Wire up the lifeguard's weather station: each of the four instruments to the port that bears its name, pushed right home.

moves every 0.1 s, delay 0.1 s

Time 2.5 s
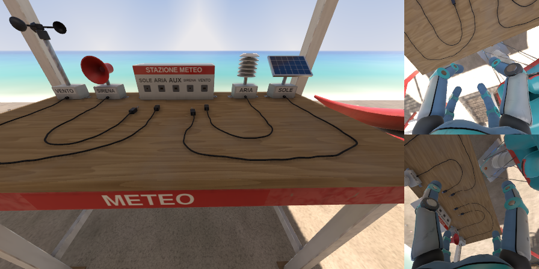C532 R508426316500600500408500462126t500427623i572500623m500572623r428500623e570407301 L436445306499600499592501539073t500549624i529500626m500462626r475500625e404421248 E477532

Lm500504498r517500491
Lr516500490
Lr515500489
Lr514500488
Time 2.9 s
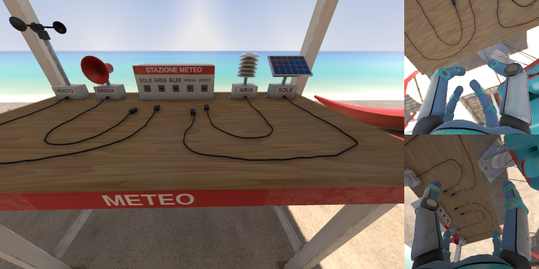C532 R508426316500600500408500462126t500427623i572500623m500572623r428500623e570407301 L436445306499600499592501539064t500545623i523500623m500468624r498500615e404421248 E477532

L501497498r512500487
Lr511500487
Lr508500489
Lr505500490
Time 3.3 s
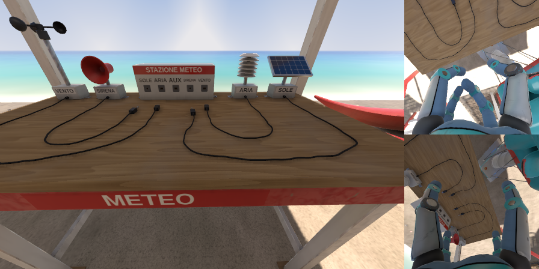C532 R508426316500600500408500462126t500427623i572500623m500572623r428500623e570407301 L436445306500600499592501539064t500545623i523500623m500468624r512500602e405420248 E477532

Lr502500493
Lr501500494 B500500499
Lr500500494 B502500493
Lr500500494 B505500482
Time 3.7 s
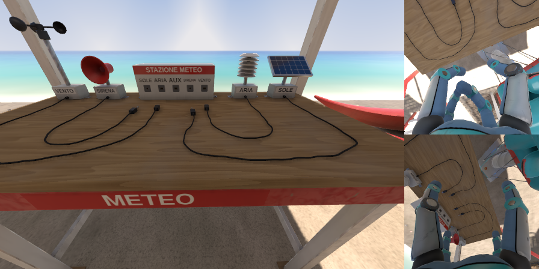C532 R508425316500600500408500462126t500427623i572500623m500572623r428500623e570407301 L436445306500600499592501539063t500545623i523500623m500468624r518500591e405420248 E477532

Lr500500494 B507500468
R502499500 L502499500r499500494 B509499458
Lr499500495 B512497450
B515495444
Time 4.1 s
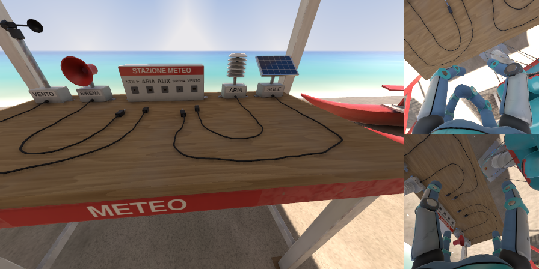C532 R509425316500600500408500462126t500427623i572500623m500572623r428500623e570407302 L436445306499600499592501539063t500545623i523500623m500468624r518500582e405421249 E477532

R501499501 L500499502 B516494439
B518492439
B519489442
L500499500 B519486444
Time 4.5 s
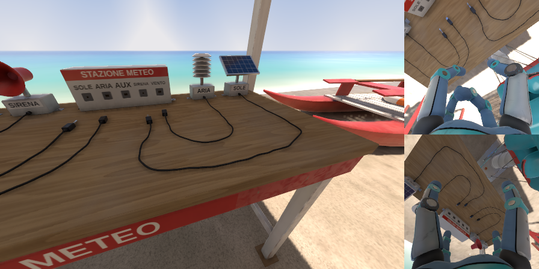C532 R509425316500600500408500462126t500427623i572500623m500572623r428500623e570407302 L436445306499600499592501539063t500545623i523500623m500468624r517500579e405421249 E477532

B518484444
B518482446
B517479451
B516477457
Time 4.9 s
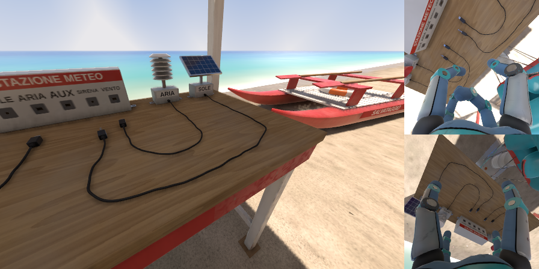C532 R509425316500600500408500462126t500427623i572500623m500572623r428500623e570407301 L436445306499600499592501539063t500545623i523500623m500468624r517500579e405421249 E477532

B515474463
B514472471
B512471481
B511469491
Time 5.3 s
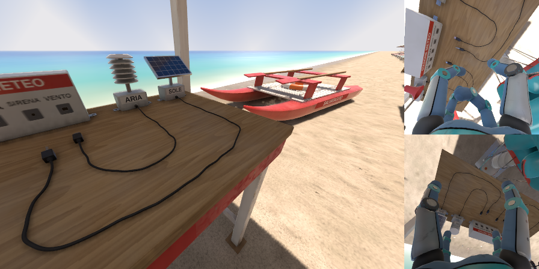C532 R509425316500600500408500462126t500427623i572500623m500572623r428500623e570407301 L436445306499600499592501539063t500545623i523500623m500468624r517500579e405420249 E477532

R499499498 B509468498
hold
R500498498 L500498497
hold
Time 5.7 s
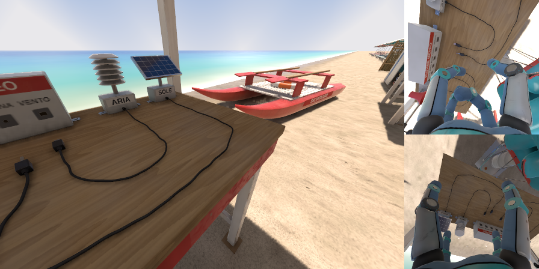C532 R509426316500600500408500462126t500427623i572500623m500572623r428500623e570407301 L436445306499600499592501539063t500545623i523500623m500468624r517500579e405420248 E477532

hold
hold
hold
hold
